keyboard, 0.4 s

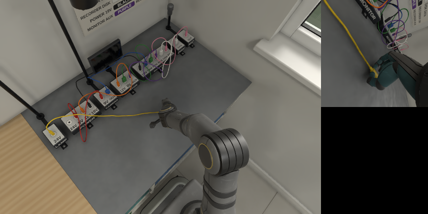R 78 855 402, 26 96 5, -18 0 98, 3, tips 15 27 90, 16 48 92, 5 37 59. Base. Camera 1655, 4 90 44, 100 -5 0

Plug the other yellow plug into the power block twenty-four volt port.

> r36 x2 thumb 0 1 0 index 0 -1 0 middle 0 0 -2
